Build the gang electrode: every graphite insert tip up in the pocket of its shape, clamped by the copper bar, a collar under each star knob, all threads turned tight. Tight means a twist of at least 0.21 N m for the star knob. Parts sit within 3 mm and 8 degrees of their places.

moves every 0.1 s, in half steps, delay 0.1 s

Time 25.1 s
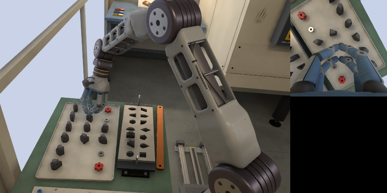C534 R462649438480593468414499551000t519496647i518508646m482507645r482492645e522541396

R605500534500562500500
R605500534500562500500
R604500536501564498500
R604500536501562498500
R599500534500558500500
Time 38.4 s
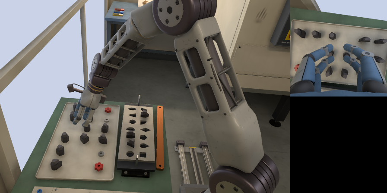C534 R448651423463593493482500598025t519479646i518520647m482521646r482480646e523529381

R432516466499494502500
R455522477499496502500
R477522488
R492518494
R498512499
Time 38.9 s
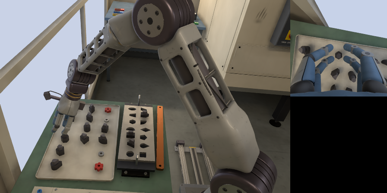C534 R433655415463593492477500597025t519479646i518520647m482521646r482480646e513535379

hold
hold
R502500501
hold
hold
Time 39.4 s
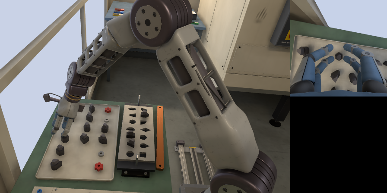C534 R433656415463593492477500597025t519479646i518520647m482521646r482480646e513535379

R500506500
R500512500
R500518500
R500520500
R500518500
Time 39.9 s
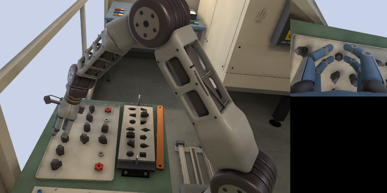C534 R433659415463593492477500597025t519479646i518520647m482521646r482480646e512536380

R500512500
R500506500
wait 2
Rt500501500i500498500m500499500r500501500
Rt500504500i500495500m500496500r500505500
hold
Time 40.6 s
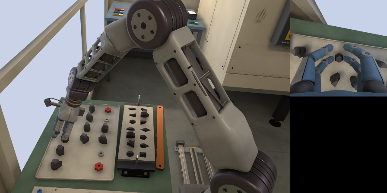C534 R433661415463593492477500597024t519480646i518520647m482521646r482480646e511538381

Rt500504500i500495500m500496500r500505500
Rt500504500i500495500m500496500r500505500
Rt500504500i500495500m500496500r500505500
Rt500504500i500495500m500496500r500505500
Rt500504500i500495500m500501500r500500499
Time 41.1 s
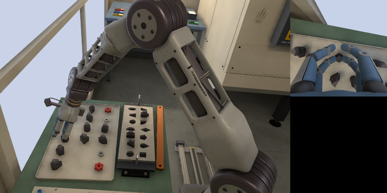C534 R433661415463593492477500597011t519486646i518513647m482515646r482486647e511538381

Rt500504500i500495500m500501500r500499499
Rt500504500i500495500
Rt500504500i500495500
Rt500504500r500499500
Rt500501500i500498499m500498500r500501500
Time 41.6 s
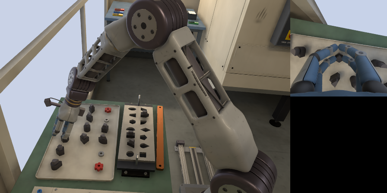C534 R433661415463593492477500597000t519491646i518507647m482516647r482486646e511538381

Rt500504498i500492496m500492497r500507498
R502498501t500502500i500498499m500499500r500500501
R502488501t500501499i500498499m500499499r500501500
R506474502t500504499i500494498m500496499r500504499
R522454509500496500500t500504498
R543442517500494500500m500495498
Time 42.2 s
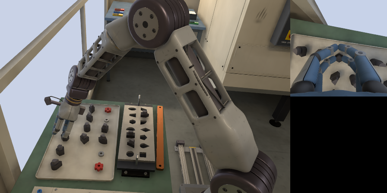C534 R433659415463592492477500597000t519493647i518506647m482515646r482486647e512536380

R570450531500490500500r500504498
R591472537500488500500
R600488541500486500500m500496499
R602496542500486500500
R604500542499486497500
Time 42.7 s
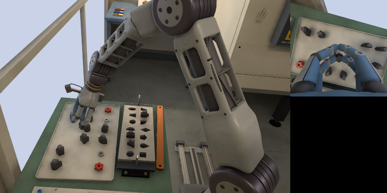C534 R452649423463592489469499595000t519493647i518505647m482514646r482486646e526528381

R604500542501486498500
R602500542500486500500i500495498
R602500542500486500500
R597502542501488498500t500503499
R592502540501488498500
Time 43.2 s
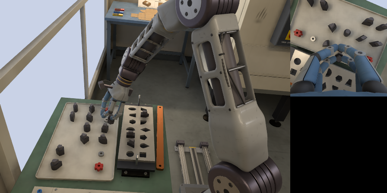C534 R476649433465592485458499591000t519493647i518505647m482514646r482486646e538526387

R578504532499490497500
R563508526499492497500t500503498
R541512517500494500500
R524512510i500496498
R509510504
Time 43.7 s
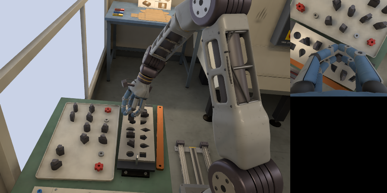C534 R498650442467592481450499586000t519493646i518505647m482514646r482486646e546526392

R502508501
R500506500t500502499i500496498
R500504500
hold
hold
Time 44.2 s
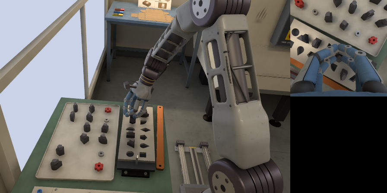C534 R499652442467592481449499586000t519492646i518505646m482514646r482486646e546527394

R500500500
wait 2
R498502499499500497500
R496506500500500496500
R497508501500498496500
R500506500
R500508500
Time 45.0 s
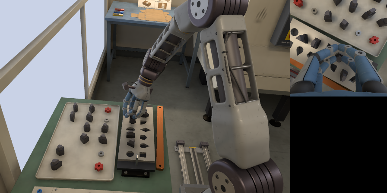C534 R498654442469593481449501586000t519492646i518505646m482514646r482486646e545528394

R500510500
R500512500
R500510500
hold
R500504500i500497498
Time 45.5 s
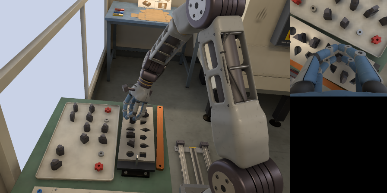C534 R499656442469593481449501586000t519492646i518505646m482514646r482486646e545529396

hold
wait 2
Rt500501499i500498499m500497499r500503499
Rt500495500i500505500m500500499r500499500
Rt500488500i500513500m500504500r500496500
Rt500487501i500515501m500505501r500495501
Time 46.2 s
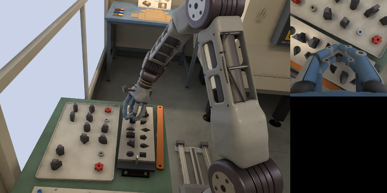C534 R499657442469593481449501586000t519492646i518506646m482514646r482486646e545529396

Rm500505501r500495501
Rt500497500
R500498500i500502500r500499500
R500496500
R499490497
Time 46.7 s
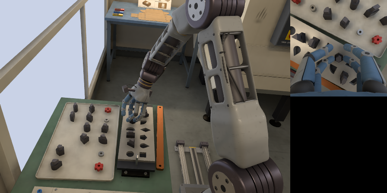C534 R499657442469593481449501586025t519479647i518520647m482519647r482480647e545529396

R495482496500502500500t500501500
R482478482500504500500i500499500
R459478462500506500500
R441482443499508502500t500499500i500500499m500501500r500499500
R430492433499512502500i500501500
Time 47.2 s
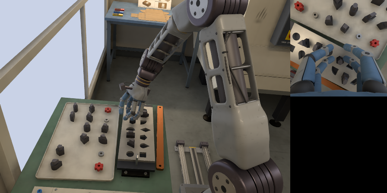C534 R496653440469593481450501587024t519480646i518520647m482520647r482481647e544526391

R426498428501512503500i500501500
R426502428501512503500
R434506439499510502500
R449516451499508502500
R468522467
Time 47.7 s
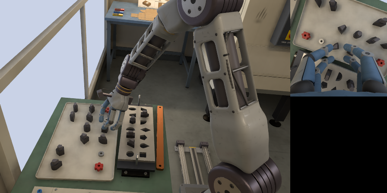C534 R477651422466593485459500591025t519479646i518521646m482521647r482480647e536523381

R483522482500502500500
R493516495500502500500
R498510499
R502506501
hold
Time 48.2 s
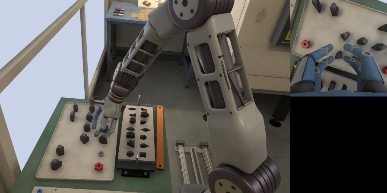C534 R471656416465593486462500593025t519479646i518521646m482521647r482480647e532525381

hold
hold
R500504500
R500510500
R500518500
R500522500
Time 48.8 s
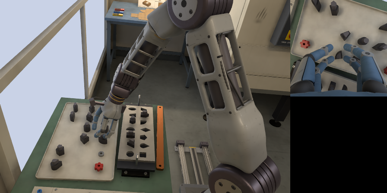C534 R471658416465593486463500593025t519479646i518521646m482521647r482480647e532525382

R500520500
R500512500t500501500i500499500m500498500r500502500
R500506500t500504500i500495500m500494500r500505500
Rr500505500
Rt500504500i500495500m500494500r500505500
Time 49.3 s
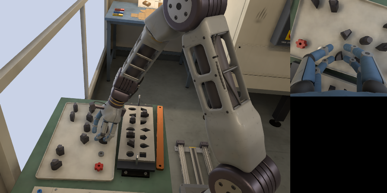C534 R471662416465593486462500593023t519480646i518519646m482519647r482481647e530527384

Rt500504500i500495500m500494500r500506500
Rt500504500i500495500m500494500r500506500
Rt500504500i500495500m500499499r500501499
Rt500504500i500495500
Rt500504500i500495500
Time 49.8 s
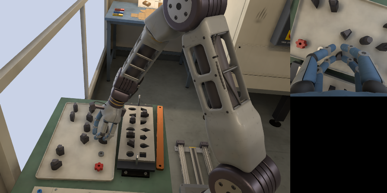C534 R471661416465593486462500593010t519486646i518513647m482514648r482486648e530527384

Rt500504500i500495500
Rt500504500i500495500m500499500
Rt500504500r500501500
Ri500499500
Rt500503498i500494497m500493497r500506498
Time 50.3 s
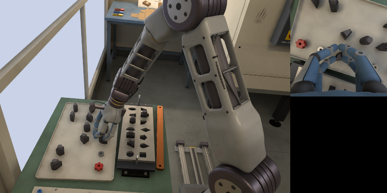C534 R471662416465593486462500593000t519492647i518506647m482515647r482485647e530527384

R500498500t500502498i500494497m500494498r500506498
R500486500500498500500r500505498
R502472501
R512448507500492500500i500496498
R524430516500482500500
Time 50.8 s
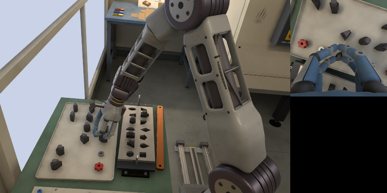C534 R471659416465593486462500592000t519492646i518505646m482514647r482486646e531526382

R546430530500464500500
R565446542500448500500
R579470550500438500500
R582488553500436500500
R584500554498434499500
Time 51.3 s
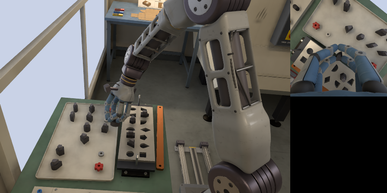C534 R483644423470593477437499577000t519492646i518505646m482514647r482486646e541522382

R584502554498434499500
R582508553501438498500
R577516549501442498500
R562526538501452498500
R544532529500464500500
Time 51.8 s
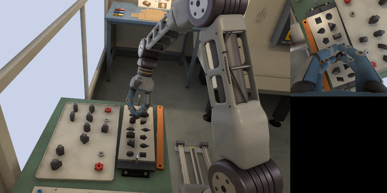C534 R507645438489593464404499526000t519492646i518505646m482514647r482486646e545528394

R524530516500480500500
R510524506
R502516501501498498500
R500512500
R500508500
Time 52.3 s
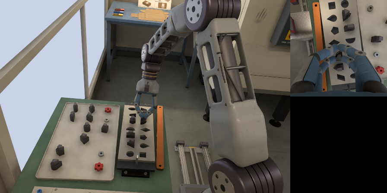C534 R513652442496593463400500509000t519492646i518505646m482514647r482486646e544532400

R500504500
R500502500
hold
Rt500502499
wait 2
R500502500498500499500
R499506502494500498500
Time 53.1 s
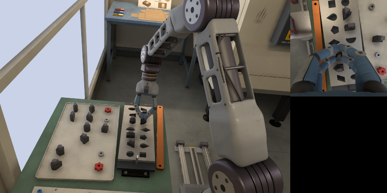C534 R513653442496593463400500509000t519492646i518505646m482514647r482486646e544533400

R499508502
R499508502
R500508500
R500510500
R501510498
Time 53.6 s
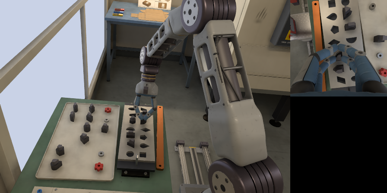C534 R513655442497592461400501509000t519492646i518505646m482513647r482486646e543535402

R500510500
R500508500
hold
hold
hold
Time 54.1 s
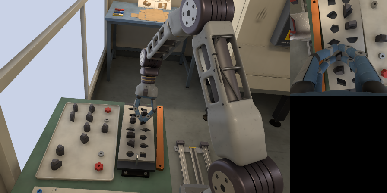C534 R513657442497592461400501509000t519492646i518505646m482513647r482486646e543536403

Rt500501500i500498499m500496499r500504499
Rt500495500i500505500m500500499r500500499
Rt500490501i500512501m500505500r500496500
Rt500489500i500514500m500506500r500495500
Rm500506500
Rt500497500i500506500m500503500
hold
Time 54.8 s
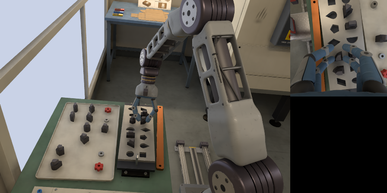C534 R513657442497592461400501509021t519481646i518518646m482519647r482481646e543536403

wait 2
R500498500
R500490500
R500478500
R487468490502504501500
R466462473504510500500
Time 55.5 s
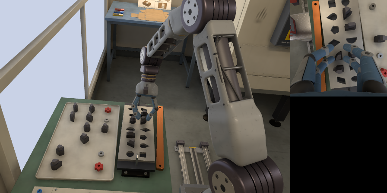C534 R513654442497592461400501510023t519480647i518520646m482520647r482480646e543534402

R441468454510516497500
R421482440512522496500
R411494431514526497500
R410498429514526497500
R410496429514526497500
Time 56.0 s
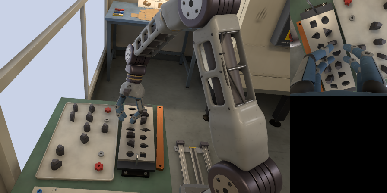C534 R495648428493596471404501527023t519480647i518520646m482520647r482480646e539527389

R410496431514526497500
R410496429512526496500
R408498428513526495500
R408498428513526495500
R408498428513526495500
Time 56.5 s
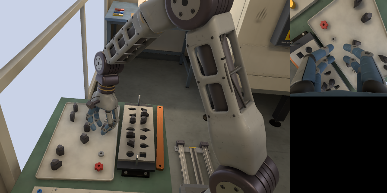C534 R474648412492598484412501547023t519480647i518520646m482520647r482480646e530523375

R408498428511526494500
R407498427512526492500
R410500431512526492500
R414506435509524493500
R436524450507518494500
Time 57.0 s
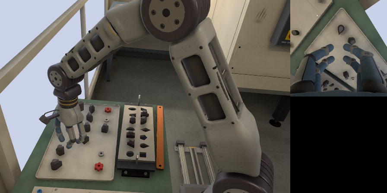C534 R447647391497600498426500568023t519480647i518520646m482520647r482480646e518525363

R466544473503510497500
R489550491
R499540497500502500500
R500524500
R500510500
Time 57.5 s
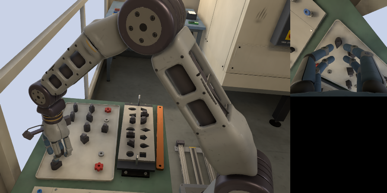C534 R441657386500600500431500573023t519480647i518520646m482520647r482480646e507532361

R500504500
hold
hold
hold
R500506500
R498512499
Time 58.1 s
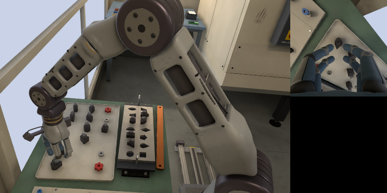C534 R441658386500600500431500573023t519480647i518520646m482520647r482480646e507532361

R499518497
R501520498
R501518498
R500512500
R500506500
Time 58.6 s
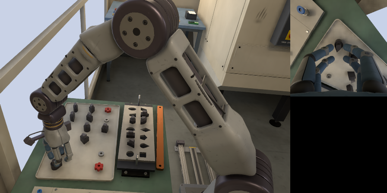C534 R441663386500600500431500573023t519480647i518520646m482520647r482480646e505534362

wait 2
Rt500503500i500497500m500497500r500503500
Rt500505500i500495500m500495500r500505500
Rt500505500
Rt500505500i500495500m500495500r500505500
Rt500505500i500495500m500495500r500505500
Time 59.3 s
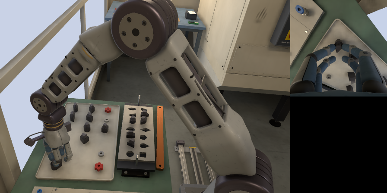C534 R441663386500600500431500573014t519485647i518515646m482516647r482485646e504535362

Rt500505500i500495500m500495500r500505500
Rt500499500i500500499m500495500r500505500
Rt500499499i500500499m500495500r500505500
Rm500495500r500505500
Rm500495500r500505500
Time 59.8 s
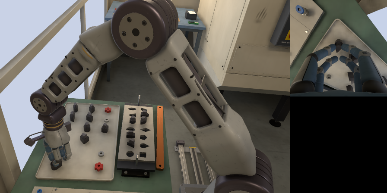C534 R441663386500600500431500573012t519486647i518515647m482509647r482491647e504535362

Rt500504499i500495499m500496498r500504498
Rt500509497i500488496m500490495r500510495
Rt500513495i500482493m500484491r500516491
Ri500482492m500484491
R500492500t500513495i500482492r500516492
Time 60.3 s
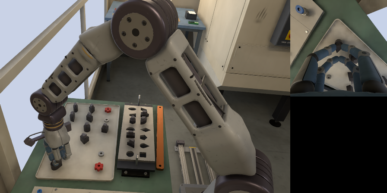C534 R441663386500600500431500573009t519488646i518513646m482506646r482495646e504535362

R500480500m500484492
R509456504499502502500
R522432509499504502500
R548424515500508500500
R576440525501514498500
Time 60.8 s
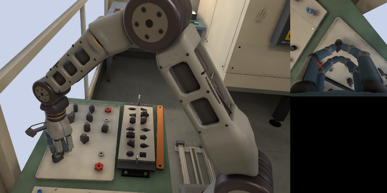C534 R444652387499600500433499574008t519488646i518513646m482505645r482495646e510530361

R599462532500518500500
R609484536500520500500
R613496535501520498500
R613500535501520498500
R613498535500520500500
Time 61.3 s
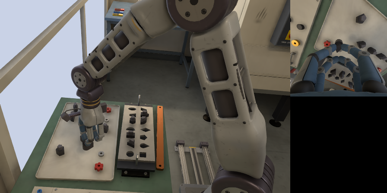C534 R468646395499600500444499583008t519488646i518513646m482505645r482495646e529519361

R611498535498520499500
R611500535501520498500
R611500535501520498500
R609502536501518498500
R603506534501518498500
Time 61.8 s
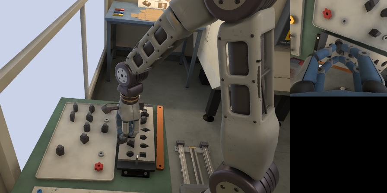C534 R500646405498600500462499593008t519488646i518513646m482505645r482495646e545513361

R587516529501516498500
R569526522501512498500
R546532514501508498500
R523528507
R507522503
